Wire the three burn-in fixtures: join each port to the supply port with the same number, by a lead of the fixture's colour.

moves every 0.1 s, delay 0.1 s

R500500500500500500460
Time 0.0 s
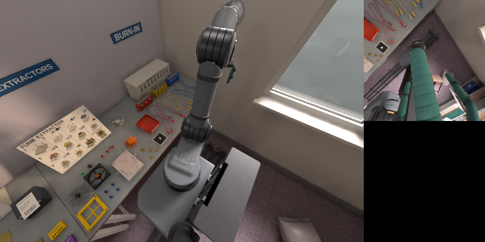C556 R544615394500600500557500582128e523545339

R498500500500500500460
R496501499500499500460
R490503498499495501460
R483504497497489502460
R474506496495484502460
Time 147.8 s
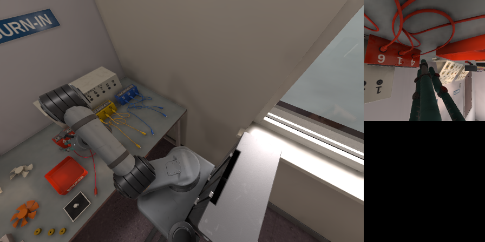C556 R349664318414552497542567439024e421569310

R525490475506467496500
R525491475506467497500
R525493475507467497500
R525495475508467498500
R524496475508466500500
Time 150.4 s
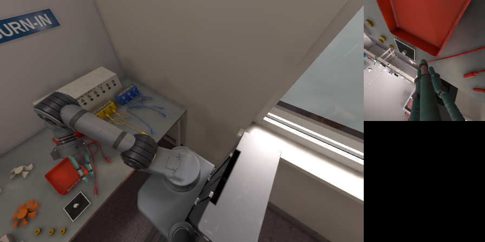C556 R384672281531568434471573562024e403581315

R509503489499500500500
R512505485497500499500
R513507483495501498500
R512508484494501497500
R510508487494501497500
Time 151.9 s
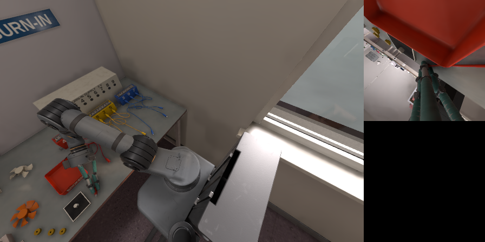C556 R393680270534557425477582552015e399588315

hold
hold
hold
R499498499
R499494500
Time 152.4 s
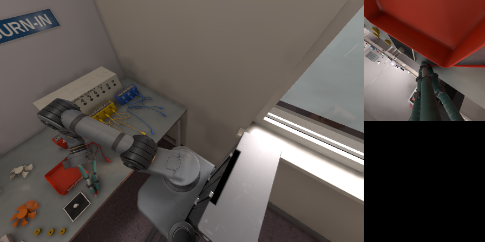C556 R393680270534557425477582552014e399588315

R500482503500502500500
R500471507500505500500
R500466513501513500500
R500465518503522500500
R500468523504527501500
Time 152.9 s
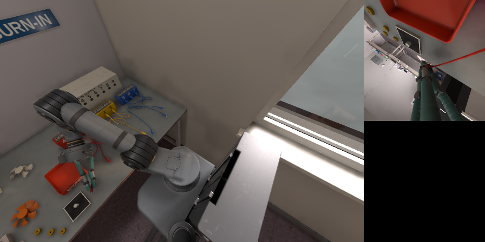C556 R393668273525559423482581556014e406577317

R500472526505528500500
R498476530506529499500
R497479532506528499500
R496482535505527498500
R495484537505527497500
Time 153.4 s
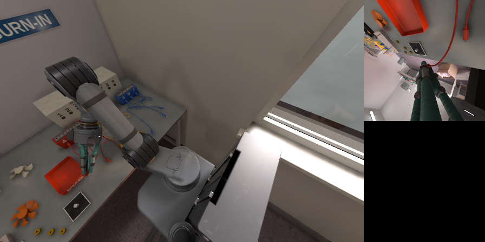C556 R392653288482567428515574565014e431555321

R495486539504527497500
R494488540503527498500
R493489542502527499500
R493491542501526499500
R492493542500526500500
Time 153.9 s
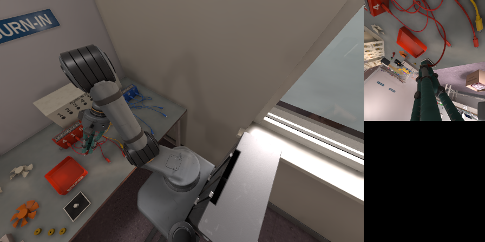C556 R389645310452572450550569552014e448547317

R491494544500527501500
R491496544500527502500
R491497542500526503500
R490498542500526504500
R489498542500527505500
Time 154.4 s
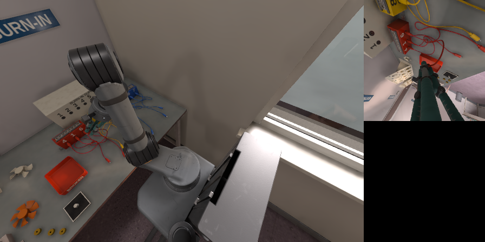C556 R384643334432570478567571521014e453546317

R487499541500528506500
R487501539501528506500
R486502538502528506500
R484502537503529506500
R483503534503529504500
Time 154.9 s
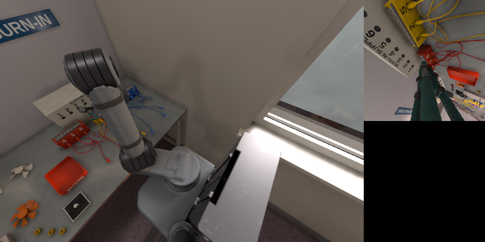C556 R377643357423562516561578486014e449548315

R481505532503527503500
R480506527502518501500
R480505522501509500500
R484503515
R491502506
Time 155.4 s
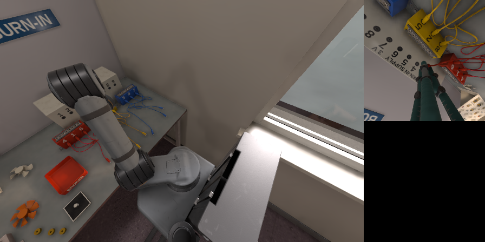C556 R367645373433558546547581466014e438555311

R496500501
hold
hold
hold
hold
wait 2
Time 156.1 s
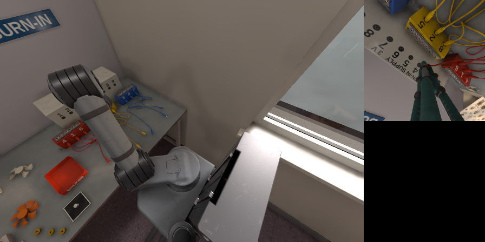C556 R365646375433558547547582467014e436556312

hold
R498500501
R497500501
R495501502
R493501503500501499500
R492500504
R491500503
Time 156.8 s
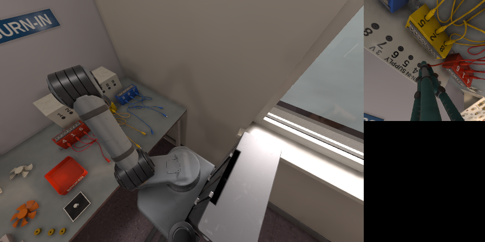C556 R363646376434558547547581466014e435557313

R492500504500501500500
R492500504499501499500
R493500504
R495500504
R495500503
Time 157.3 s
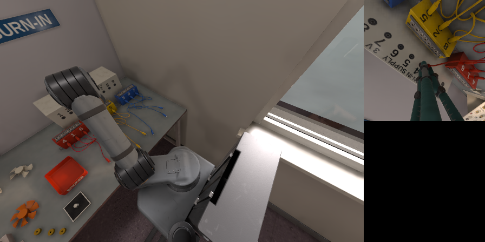C556 R358646378435560547548580465014e432558313

R496500502
R497500503
R497500503
R497500502
R496500502
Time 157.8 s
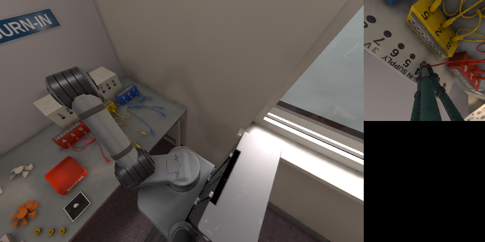C556 R356646379435560547548580465014e431559315

hold
hold
hold
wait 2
R493500504
R489500506
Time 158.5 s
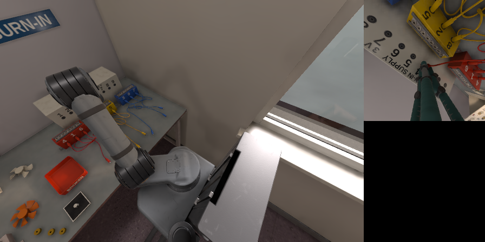C556 R356646380435560547548580465014e431559315

R488500507
R488501507
R490500506
R491500505
R494500503
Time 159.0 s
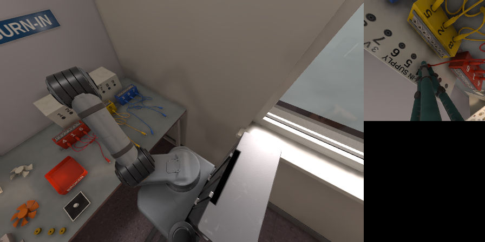C556 R354646381436561547549579464014e429560316

R498500500
hold
hold
hold
R499499499
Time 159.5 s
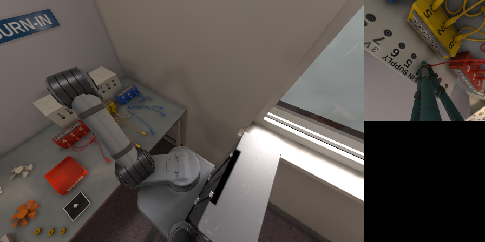C556 R354646381435560547548580465014e430560315

hold
R500499499
hold
R500499498
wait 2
R500499499500500500500
hold
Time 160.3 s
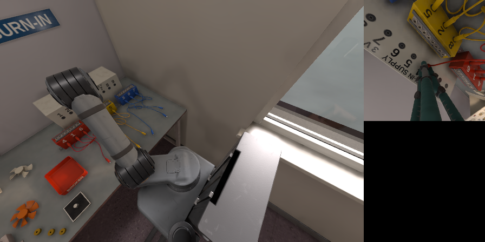C556 R355646380435560547548580465014e430560315

hold
hold
R500500499500500500510
R500500499500500500505
hold
hold
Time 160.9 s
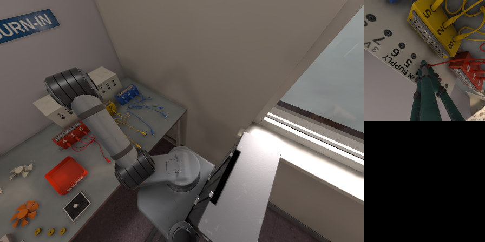C556 R355646380436560548548580465019e430560315

hold
R500500501
hold
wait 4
R500501501500500501500
hold
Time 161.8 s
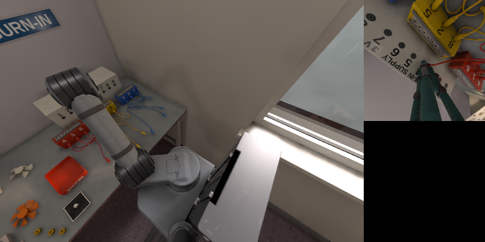C556 R355646380435560547548580465019e430559315

R500500502500500500500
R500500502
hold
R501500500500500500505
R502498499
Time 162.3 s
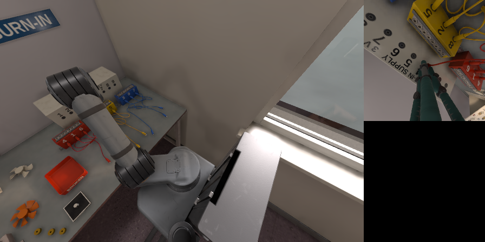C556 R355646381435559547548580465019e430560315

R506495494500499500500
R512491485500497500500
R516490479500492499500
R515491476499482498500
R515494475498473497500
